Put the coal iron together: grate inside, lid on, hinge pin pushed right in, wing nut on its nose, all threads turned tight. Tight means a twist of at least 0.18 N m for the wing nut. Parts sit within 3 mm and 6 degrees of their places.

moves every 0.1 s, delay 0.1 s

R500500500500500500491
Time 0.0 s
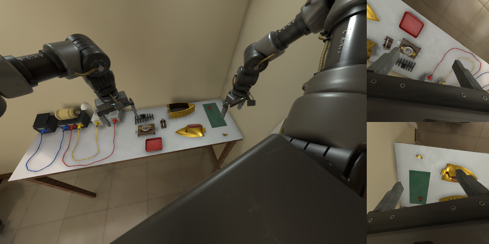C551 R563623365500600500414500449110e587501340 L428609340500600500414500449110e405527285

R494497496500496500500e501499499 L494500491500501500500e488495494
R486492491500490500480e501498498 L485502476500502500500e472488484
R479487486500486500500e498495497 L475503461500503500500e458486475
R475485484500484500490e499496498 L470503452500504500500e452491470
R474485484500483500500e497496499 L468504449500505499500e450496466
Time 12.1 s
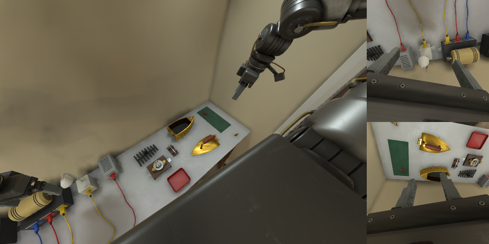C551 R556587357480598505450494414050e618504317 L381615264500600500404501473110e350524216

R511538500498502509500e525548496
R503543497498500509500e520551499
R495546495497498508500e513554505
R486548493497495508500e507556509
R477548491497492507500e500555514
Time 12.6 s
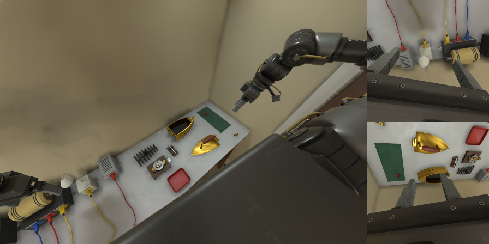C551 R561608357464593501450482415050e630530316 L381615264500600500404500473110e349524216

R468548489497490507500
R462546487497487506500e485552523
R458541486499485504500e478546526
R453537485500483503500e471538530
R452534484501481502500e465534532
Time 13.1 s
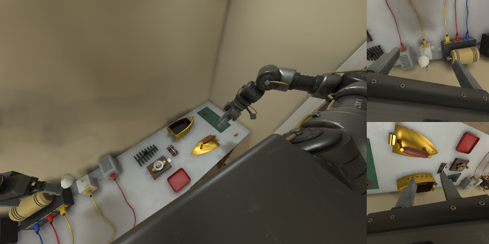C551 R544633351454588488471472408050e625557326 L381616264500600500404500473110e349524216

R454529485503479501500e461526532
R458525486504478499500e458518532
R462521488506478497500e456509532
R468518491507478496500e455502530
R473515494508478495500e455496528
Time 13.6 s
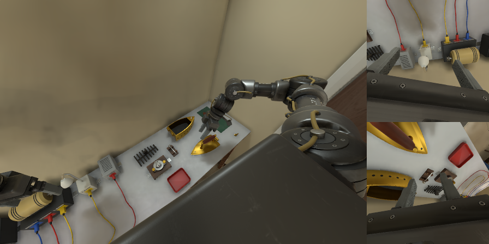C551 R521647344461589476508478403050e604569342 L381615264500600500404500473110e350524216

R479512498509479495500e456490525
R485510503510479494500e457487522
R489507507510480493500e459484519
R493504510511482493500e460482516
R496502512511484493500e464480513
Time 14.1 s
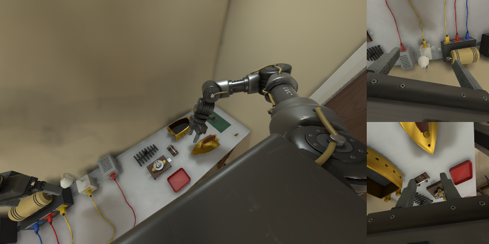C551 R510653344480596480543490410050e581564355 L381615264500600500404500473110e350524216

R498500514510486493500e469480510
R500498515509488493500e474484507
R501497515508489494500e478485505
R502498514507491495500e481484504
R502498512506493496500e484486503
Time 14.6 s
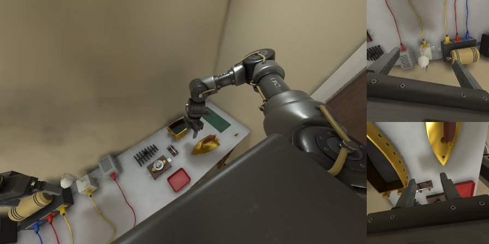C551 R509654351495600494564498423050e566555360 L381616264500600500404500473110e350524217

R502498508504496497500e488490502
R501497504502498498500e493494501
R500498502501499499500e498500500
Re500501500
hold
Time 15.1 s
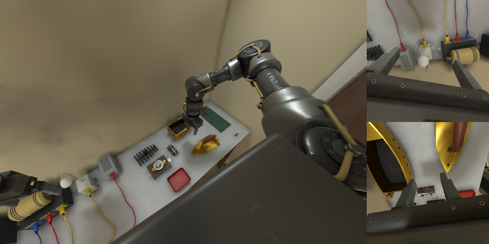C551 R510652355500600500569500428050e561550361 L381615264500600500404500473110e350524216

hold
R485501495
R470503490
R457505487
R452505485
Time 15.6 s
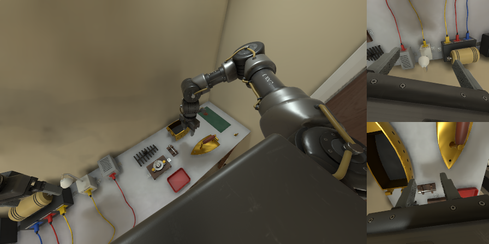C551 R504653353500600500569500428050e554552361 L381615264500600500404500473110e349524216

R449505484e449505496
R450505484
R451505484
R450505484
R451506485
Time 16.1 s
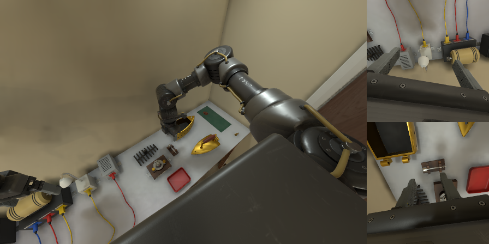C551 R478654345500600500569500428050e529554358 L381614264500600500404500473110e350523216

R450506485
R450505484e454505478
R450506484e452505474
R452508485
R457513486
